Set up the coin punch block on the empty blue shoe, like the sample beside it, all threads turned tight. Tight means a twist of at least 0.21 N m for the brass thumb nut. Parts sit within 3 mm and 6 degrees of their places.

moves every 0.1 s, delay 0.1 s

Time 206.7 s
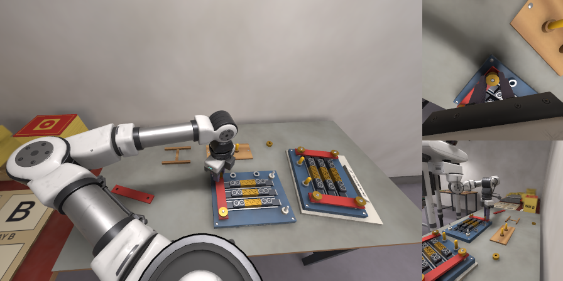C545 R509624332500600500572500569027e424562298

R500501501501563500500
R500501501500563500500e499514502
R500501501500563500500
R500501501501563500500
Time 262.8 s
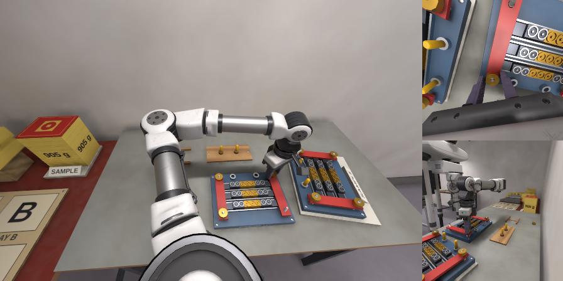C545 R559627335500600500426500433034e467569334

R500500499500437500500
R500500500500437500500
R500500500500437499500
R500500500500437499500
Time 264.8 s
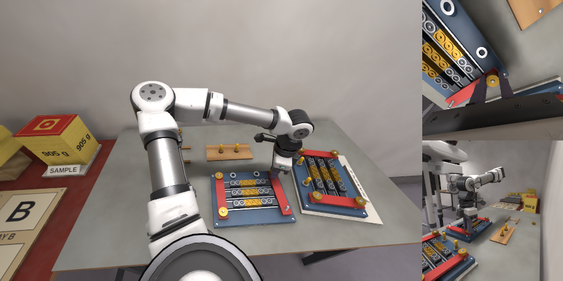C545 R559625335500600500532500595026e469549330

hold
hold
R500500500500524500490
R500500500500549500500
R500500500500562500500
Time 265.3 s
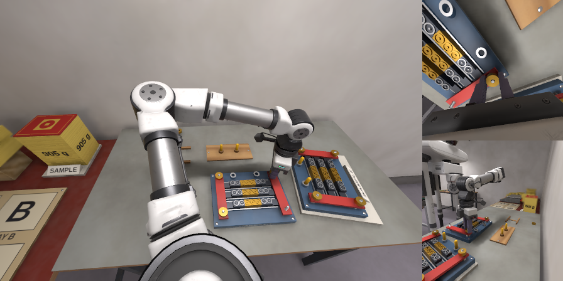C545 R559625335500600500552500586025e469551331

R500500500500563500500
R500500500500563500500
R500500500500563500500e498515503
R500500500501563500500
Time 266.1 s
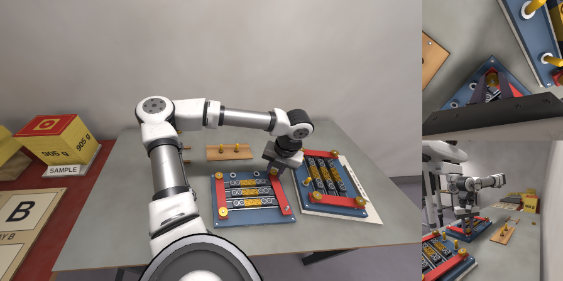C545 R559625335500600500581500442025e468560332

R499500500501563500500
R499500500501563500500
R499500501501563501500e501512502
R499500501501563501500
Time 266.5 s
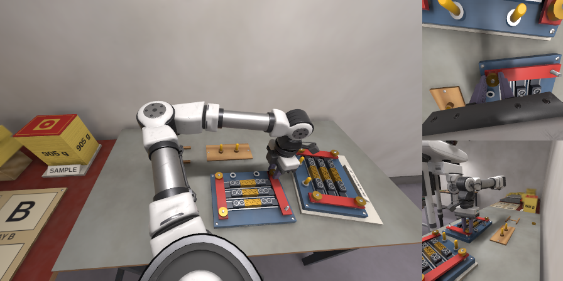C545 R559625335501600500507500400025e467563333

R499500501501562501500
R499499501501562501500
R499499501501563500500
R499499502501563500500
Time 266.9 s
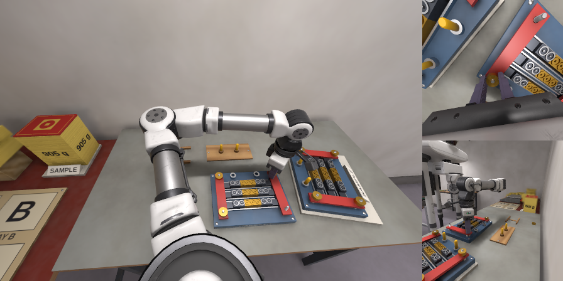C545 R559625335500600500428500431025e468568334

R499499502501563500500
R499499502501563500500
R499499502501563500500
R499499502501563500500
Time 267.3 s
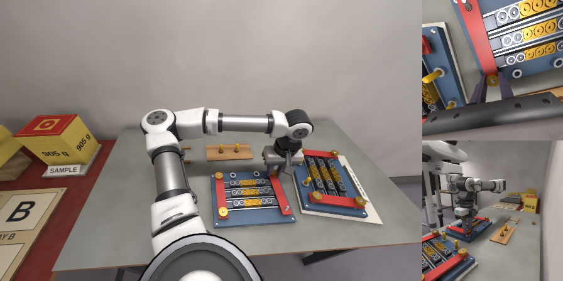C545 R559625335500600499403500523025e468570334

R500499502501563500500
R500499502501563500500
R500499502501559499510
R500499502501538499509
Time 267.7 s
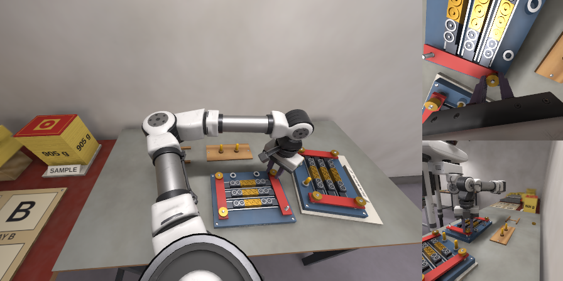C545 R559625335499600499446500584025e468571334

R500499502501516499500
hold
hold
hold
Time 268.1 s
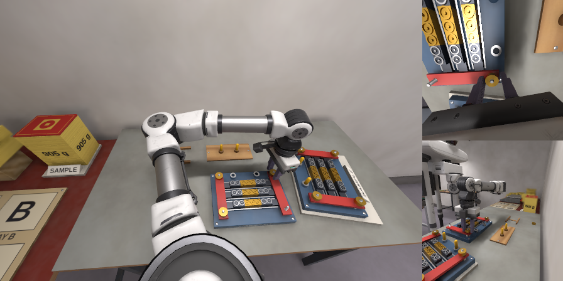C545 R559625335500600500478500597034e468572334

R500500499500496500500e500502500
R500500499500475500500e500500500
R500500500500453500500
R500500500500440500500
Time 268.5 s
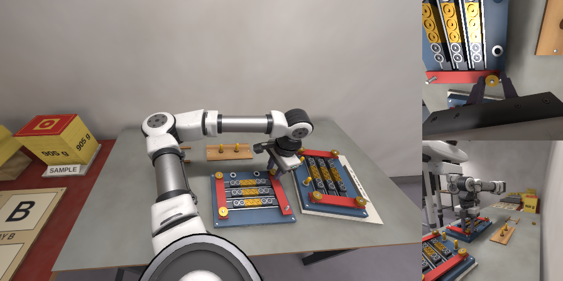C545 R559624335500600500457500590034e468571334

R500500500500437500500e499497500
R500500500500437500500
R500500500500437499500
R500500500500437499500
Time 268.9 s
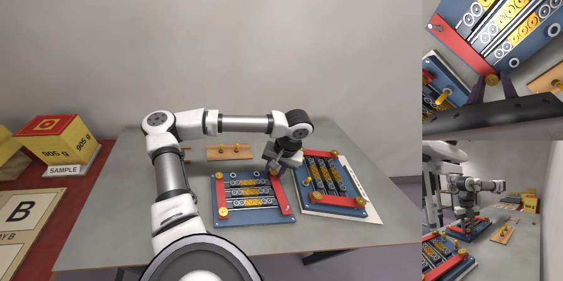C545 R559625335500600501403499525034e468570334

R500500500499437499500
R500500500499437500500
R500500500500437500500e501496500
R501500500500437500500
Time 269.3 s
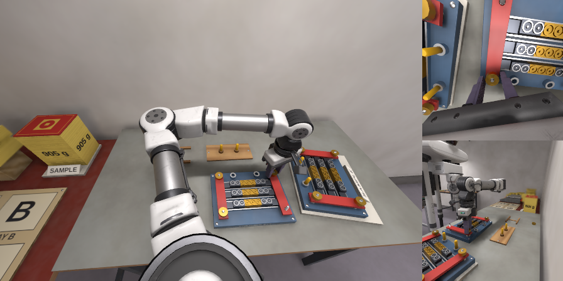C545 R559625335500600500413500451034e467567333

R500500500500437499500
R500500500500437499500
R500500499500437499500
R500500500500437500500
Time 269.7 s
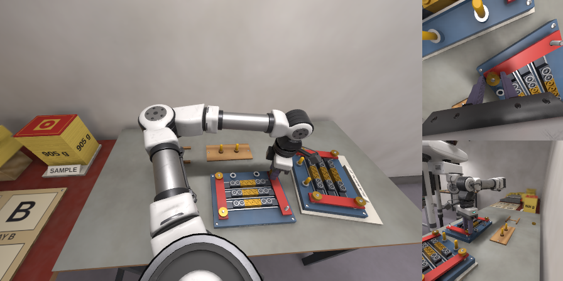C545 R559625335500600501483501401034e467565333

R500500500500437500500
R500500500500437500500
R500500499500437499500e500495499
R500500500500437499500
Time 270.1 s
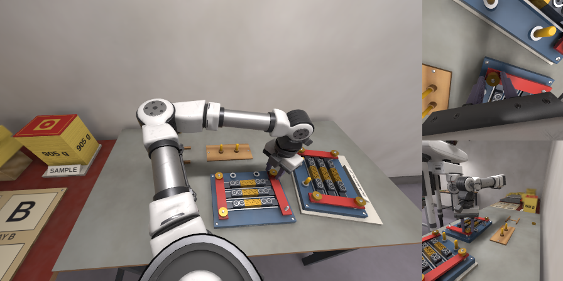C545 R559625335500600501565501424034e468561333

R500500500500437499500
R500500500499437500500
R500500500499437500500
R500500500500437500500
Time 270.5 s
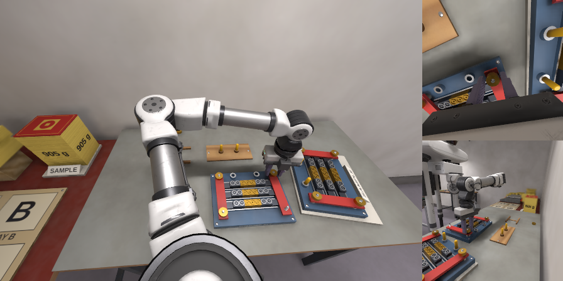C545 R559625335500600500599500513034e468556332

R500501500500437500500
R500500500500438500500
R500500500500441500485e502491498
R500500500500461500500
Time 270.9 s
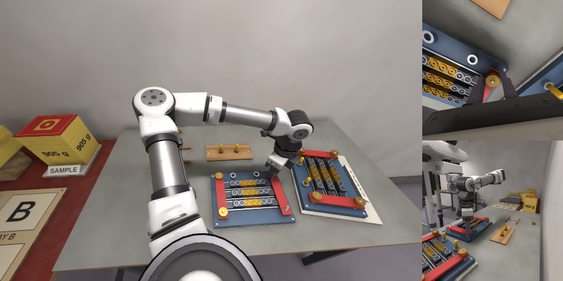C545 R559625335500600500562500578034e469552331

hold
hold
hold
R500500500500500500500
hold
R500500500500500500490
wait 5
R500500500500525500500
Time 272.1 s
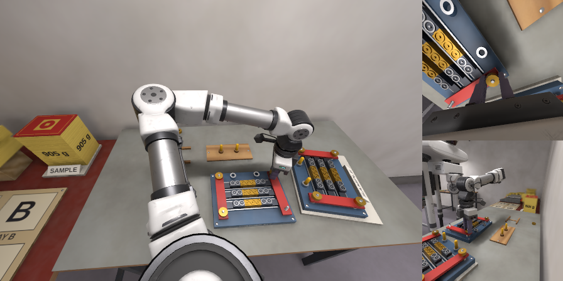C545 R559625335500600500532500595026e469551331

R500500500500549500500
R500500500500562500500
R500500500500562500500
R500500500500563500500
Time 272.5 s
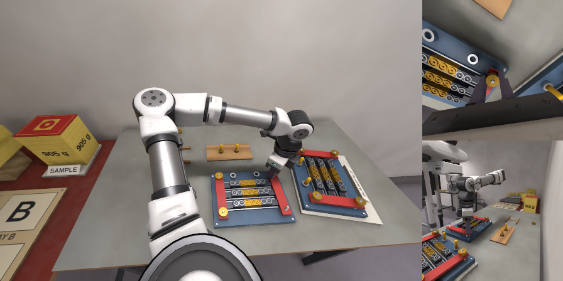C545 R559625335500600500583500556026e468555332

R500500500500563500500
R500500500500563500500
R500500500500563500500
R499499500501563500500
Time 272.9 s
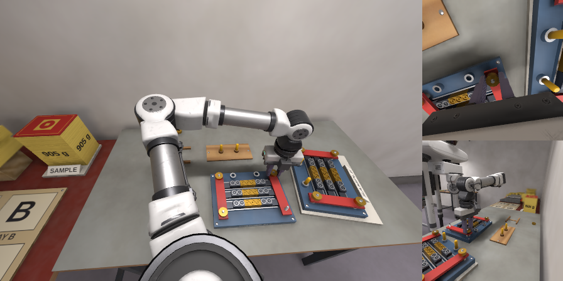C545 R559625335500600500598500483026e468558332

R499499500501563500500e499511501
R499499500500563500500
R499499500500563501500
R499499501501563501500
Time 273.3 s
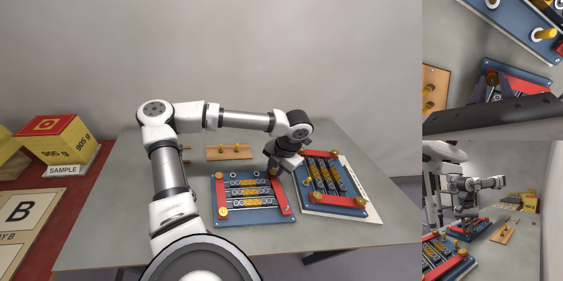C545 R559625335500600500549500413026e467562333

R499499501501563501500
R499499501501563501500
R499499501501563501500
R499499501501564500500
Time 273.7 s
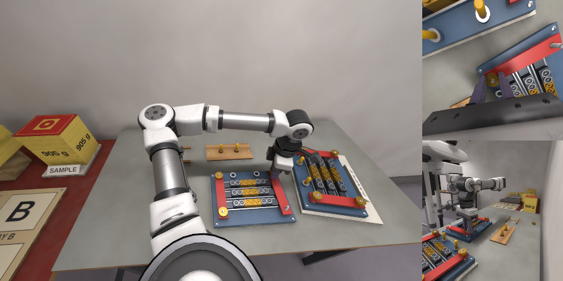C545 R559625335500600500454500411026e467566333

R499499501501564500500
R500499500500563500500e501509501
R500499500500563501500
R500499500501563501500
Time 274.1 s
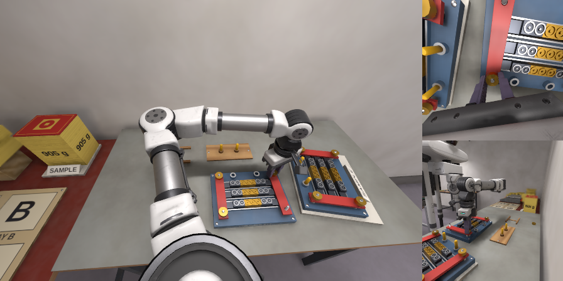C545 R559625335500600500405500469025e467568333

R499499500501563501500
R499499500501563501500
R499499500501563501500
R499499500501563501500
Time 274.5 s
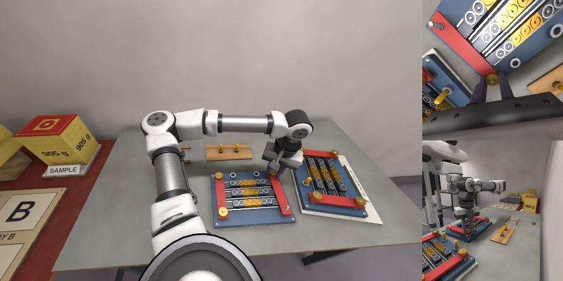C545 R559625335500600500415500553025e467571334

R499499500501559501510
R499499501501539501509
R498499501
R499500500500503500500
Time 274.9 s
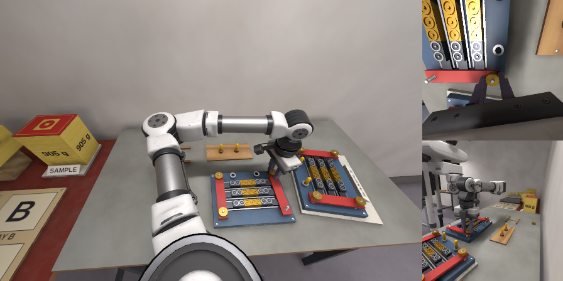C545 R559625335500600500477500597035e468572334

R500500499500496500500
R500500500500477500500e500501500
R500500500500455500500
R500500500500442500500
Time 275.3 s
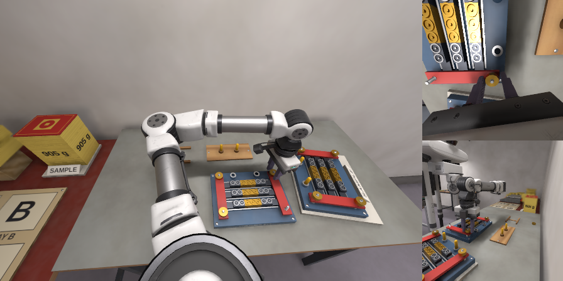C545 R559625335500600500459500591034e467572334

R500500500500440500500
R500500500500440500500e499497500
R500500500500440499500
R501500500500440499500
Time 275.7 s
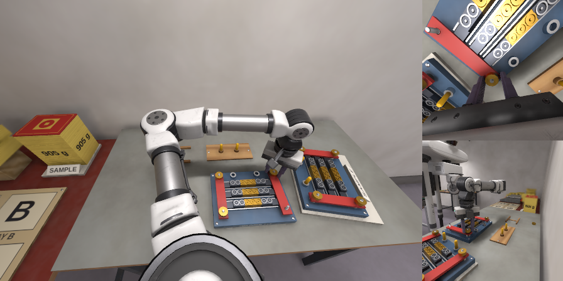C545 R559625335500600501408499540034e468570334

R500501500499440499500
R500500500499440500500
R500500500500439500500e500496500
R501500499500440500500
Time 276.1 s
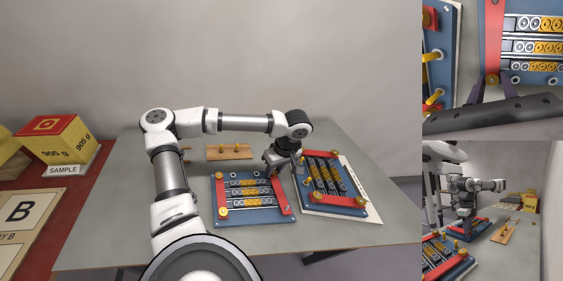C545 R559625335500600500409500459034e467568333

R500500499500440499500
R500500500500440499500
R500500500500440500500
R500500500499440500500
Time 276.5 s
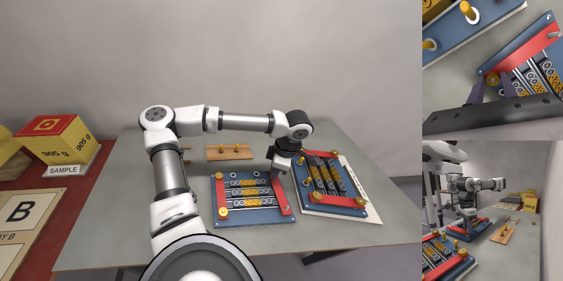C545 R559625335500600501481501402034e468565333

R500500500500439499500
R499500500500439499500e500496499
R500500500500440500500
R500500500500440500500
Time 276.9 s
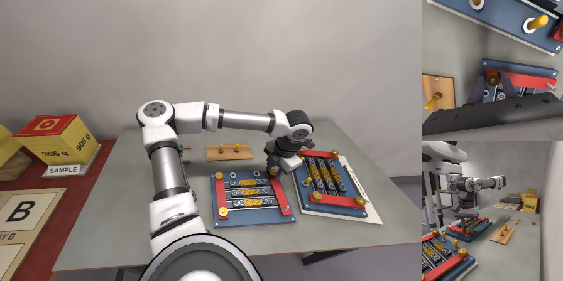C545 R559625335500600501552500415034e468563333

R500500500500444500485
R500500500500463500500
hold
hold
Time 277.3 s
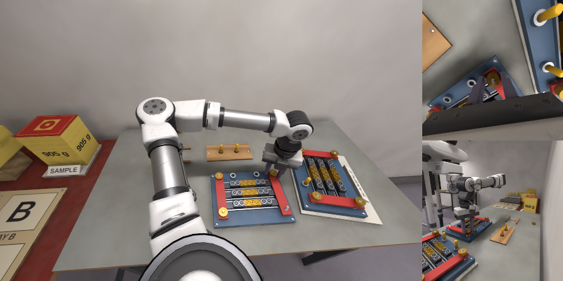C545 R559626335500600500596500470034e468560333

R499500500500500500500
hold
hold
R499500500500500500490
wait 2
R500500500500523500500
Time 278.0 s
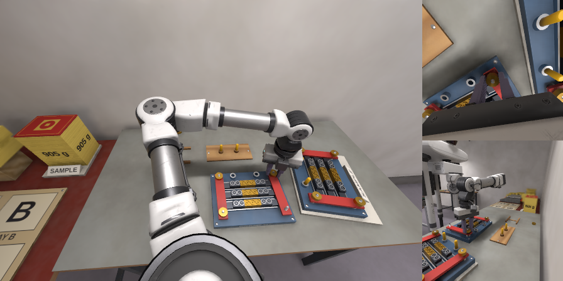C545 R559626335500600500596500473026e468560333

R500500500500546500500
R500500501500559500500
R500500501500559500500
R500500501500559500500
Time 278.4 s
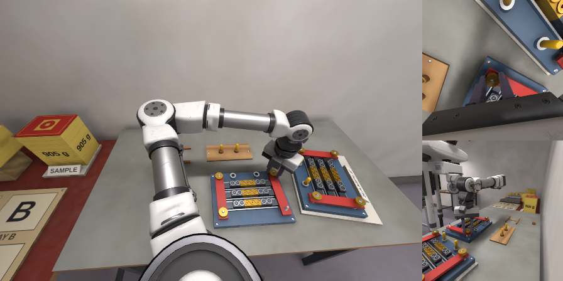C545 R559626335500600500563500422026e468562333

R500500501500559500500
R500500501501560500500e500510501
R500500501501560500500
R500500501501559500500
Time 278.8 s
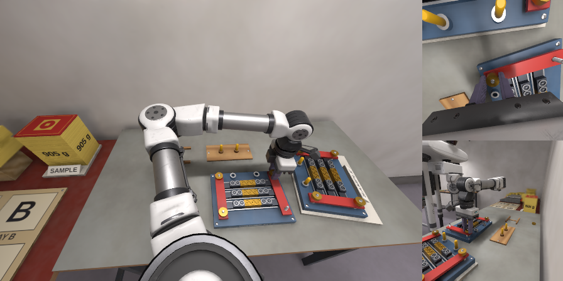C545 R559625335500600500475500403026e468566333

R501500502501558500500
R501499502501555500500
R501499502501551500500
R501499502501548500500
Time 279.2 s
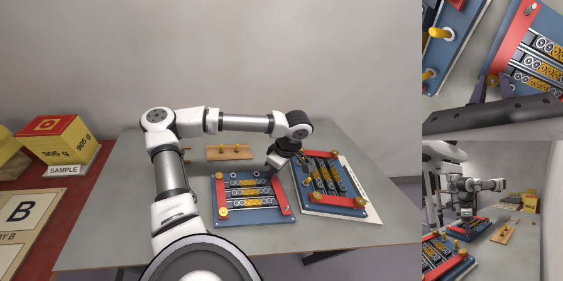C545 R559626335500600500419500441026e468568334

R501499501501547500500e501507501
R502500500501547500500
R501499500501545500500
R501499500500530500500
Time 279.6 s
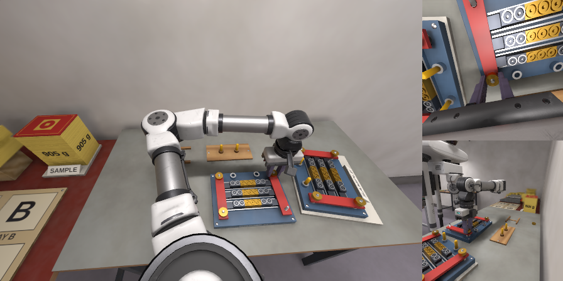C545 R559626335500600500400500508025e468570334

hold
R501500500500504500500
hold
hold
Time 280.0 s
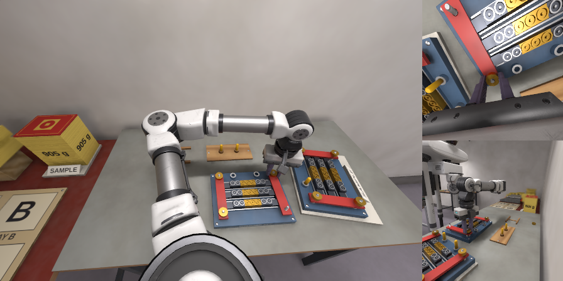C545 R559626335499600500402499519025e468571334

R501500500500524500500
R501500499500544500500
R501500499500537500490
R501500499500517500490
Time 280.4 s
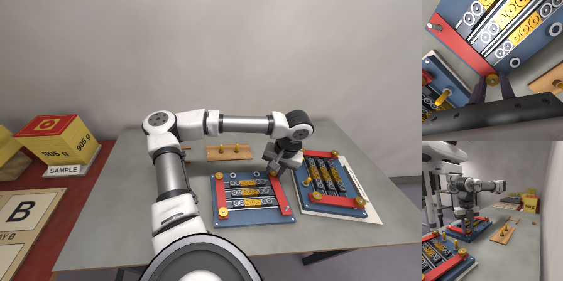C545 R559626335500600500417499555027e468571334

hold
hold
hold
hold
hold
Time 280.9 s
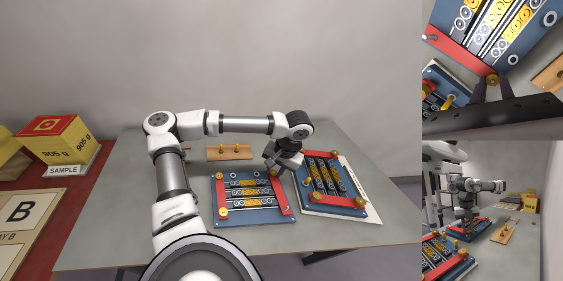C545 R559626335499600500419499558027e468571334

R501500500500500499510
R501500500500500499507
R500500500
hold
